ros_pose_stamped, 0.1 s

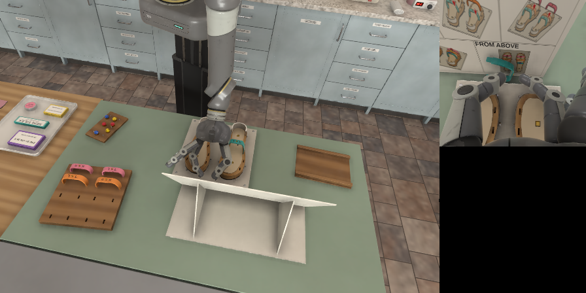R 418 374 69, 57 22 -79, 36 -93 0, 24, tips 0 -25 176, 30 124 157, 0 23 178, -30 123 159. Base. Camera 919 664 847, -59 -30 -75, -51 86 6
pose: {position: {x: 0.4185, y: 0.3744, z: 0.0693}, orientation: {x: -0.930, y: -0.171, z: -0.319, w: 0.059}}
gripper: {position: 0.0242}
thumb: {thumb_x: 0.0000, thumb_y: -0.0250, thumb_z: 0.1758}
index: {index_x: 0.0303, index_y: 0.1241, index_z: 0.1569}
middle: {middle_x: 0.0000, middle_y: 0.0226, middle_z: 0.1783}
ring: {ring_x: -0.0303, ring_y: 0.1227, ring_z: 0.1589}
base: {forward: 0.0000, left: 0.0000, turn_left: 0.000}

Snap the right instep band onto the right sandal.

pose: {position: {x: 0.4276, y: 0.3780, z: 0.0553}, orientation: {x: -0.930, y: -0.171, z: -0.319, w: 0.059}}
gripper: {position: 0.0245}
thumb: {thumb_x: 0.0000, thumb_y: -0.0249, thumb_z: 0.1761}
index: {index_x: 0.0303, index_y: 0.1244, index_z: 0.1567}
middle: {middle_x: 0.0000, middle_y: 0.0229, middle_z: 0.1784}
ring: {ring_x: -0.0303, ring_y: 0.1250, ring_z: 0.1573}
base: {forward: 0.0000, left: 0.0000, turn_left: 0.001}
